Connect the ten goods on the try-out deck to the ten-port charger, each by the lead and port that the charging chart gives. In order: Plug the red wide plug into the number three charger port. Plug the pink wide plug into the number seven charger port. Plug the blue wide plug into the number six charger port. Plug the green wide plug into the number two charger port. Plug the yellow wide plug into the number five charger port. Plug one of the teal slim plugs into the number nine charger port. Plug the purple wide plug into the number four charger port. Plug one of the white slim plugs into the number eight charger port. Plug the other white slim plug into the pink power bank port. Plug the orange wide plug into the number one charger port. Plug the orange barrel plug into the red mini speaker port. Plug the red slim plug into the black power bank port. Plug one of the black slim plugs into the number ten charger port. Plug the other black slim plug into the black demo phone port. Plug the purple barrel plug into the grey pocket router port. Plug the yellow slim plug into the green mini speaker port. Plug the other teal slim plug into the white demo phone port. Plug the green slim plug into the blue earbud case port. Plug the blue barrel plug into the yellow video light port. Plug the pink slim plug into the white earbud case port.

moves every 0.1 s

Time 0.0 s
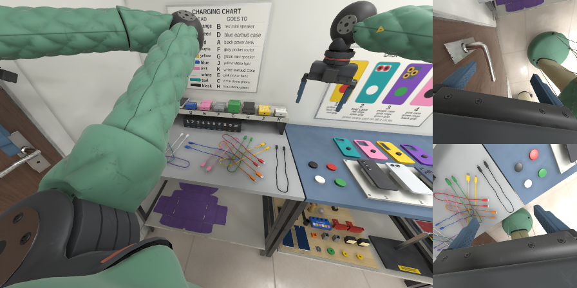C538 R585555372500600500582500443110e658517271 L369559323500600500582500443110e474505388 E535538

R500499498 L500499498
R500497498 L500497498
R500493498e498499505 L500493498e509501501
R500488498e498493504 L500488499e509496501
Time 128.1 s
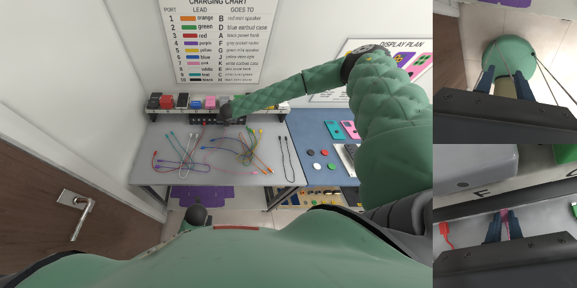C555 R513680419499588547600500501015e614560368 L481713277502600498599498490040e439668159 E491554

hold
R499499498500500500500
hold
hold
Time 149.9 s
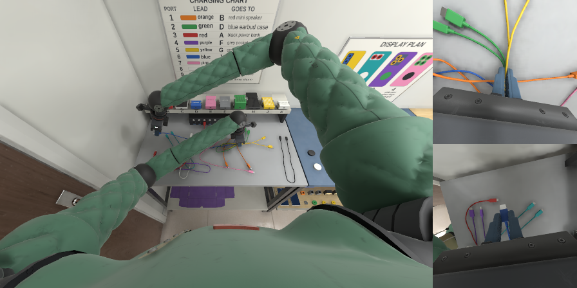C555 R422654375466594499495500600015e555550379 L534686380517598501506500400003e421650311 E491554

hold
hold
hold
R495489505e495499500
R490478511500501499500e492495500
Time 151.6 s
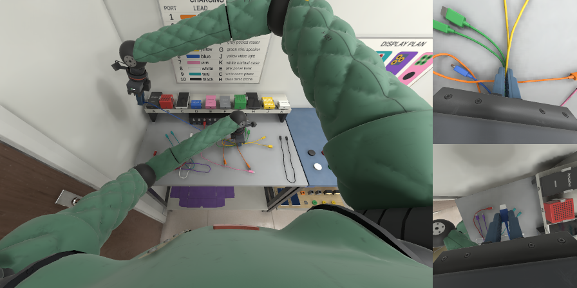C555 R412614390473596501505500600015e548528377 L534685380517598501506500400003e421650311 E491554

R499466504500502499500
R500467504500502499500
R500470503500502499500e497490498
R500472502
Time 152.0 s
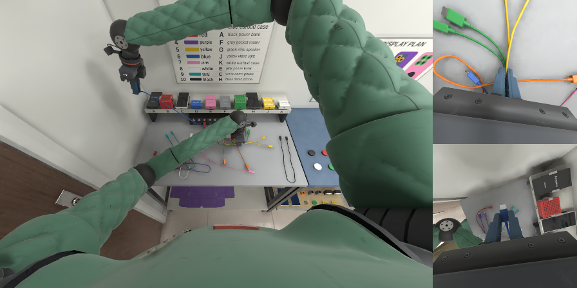C555 R412601392474597502508500600015e548522375 L534686380517598501506500400003e421650310 E491554

R500482500
hold
hold
hold
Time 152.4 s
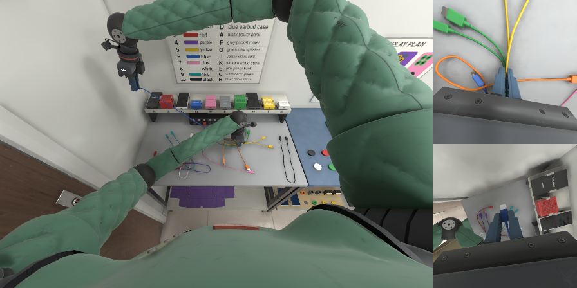C555 R412599393474597502508500600015e548520375 L534686380517598501506500400003e421650311 E491554

hold
hold
hold
hold
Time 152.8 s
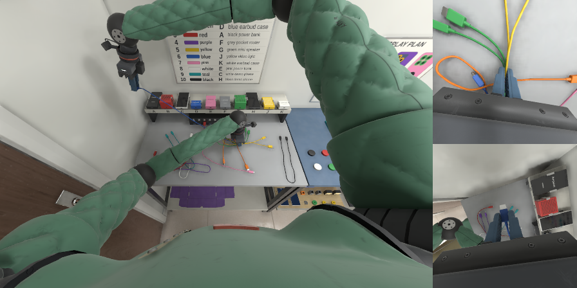C555 R412599392474597502508500600015e549520375 L534686380517598501506500400003e421650311 E491554

hold
hold
R499491499
R499484499
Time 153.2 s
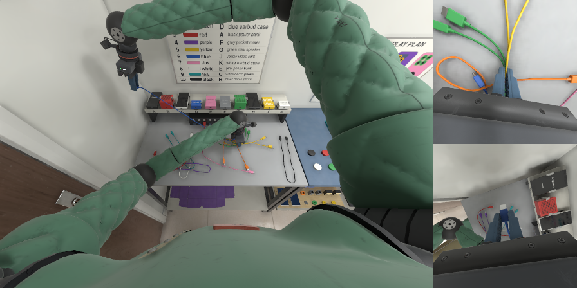C555 R412597393474597502508500600015e549519375 L534686380517598501506500400003e421650310 E491554

R498480499
R498480498e495496499
R498480498
R499481499
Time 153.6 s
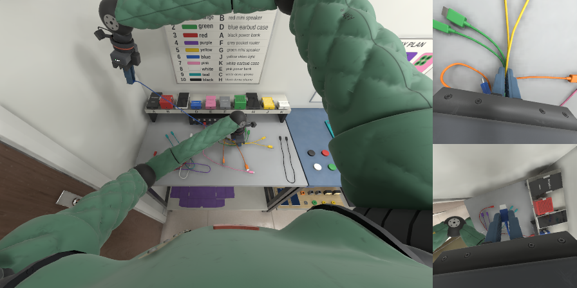C555 R411590392474597502508500600015e548515374 L534686380517598501506500400003e421650311 E491554

R499481499
R499481499
R498480499
R498481499
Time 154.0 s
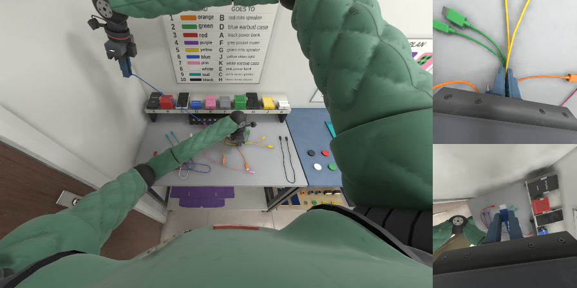C555 R411582393474597502508500600015e549513373 L534686380517599501506500400003e421650310 E491554

R499487499
Re495502500
hold
hold
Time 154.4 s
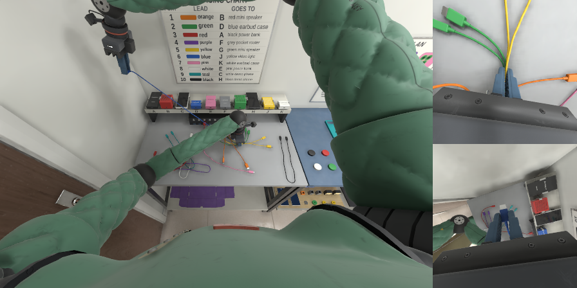C555 R411580393474597502508500600015e548510373 L534686380517598501506500400003e421650311 E491554

hold
hold
hold
hold
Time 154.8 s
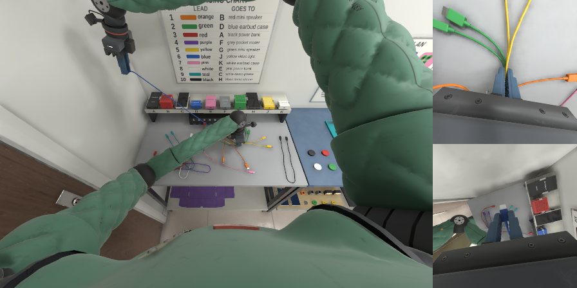C555 R411580393474597502508500600015e548510373 L534686380517598501506500400003e421650311 E491554

hold
L500499499500500500490
hold
hold
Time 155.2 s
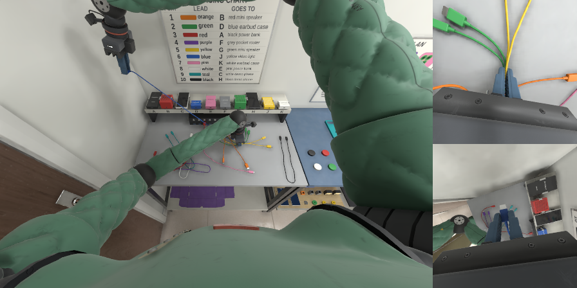C555 R411580393474597502508500600015e549510373 L534686380517599501506500400003e421650311 E491554

hold
hold
R499492498
R498485498
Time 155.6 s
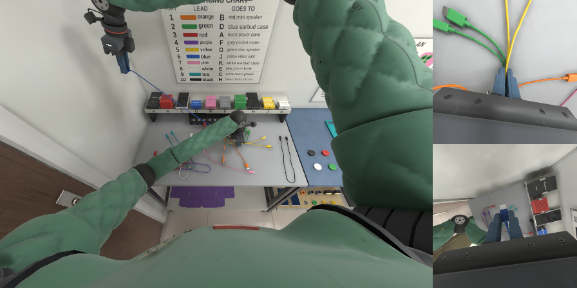C555 R410579393474597502508500600015e549510372 L534686380517599501506500400003e421650311 E491554

R498481498
R498481498
R498481499
R497480499
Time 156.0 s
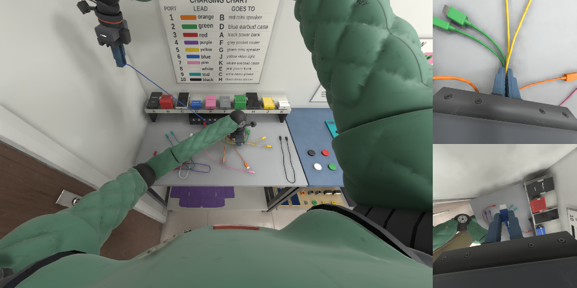C555 R410572393475597502508500600015e548508372 L534685380517599501506500400003e421650311 E491554

R497480499e493496498
R497481499e493496498
R498485499e494501500
L503502498
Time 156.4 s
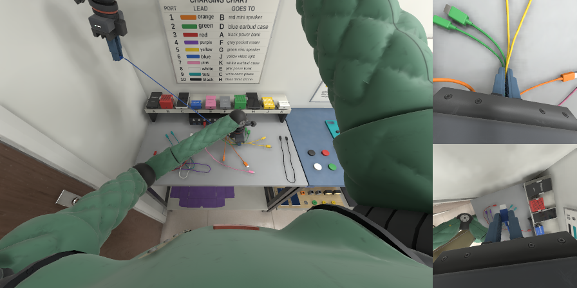C555 R410567393475597502508500600015e548504371 L534685380517599501506500400003e420650311 E491554

hold
hold
hold
hold
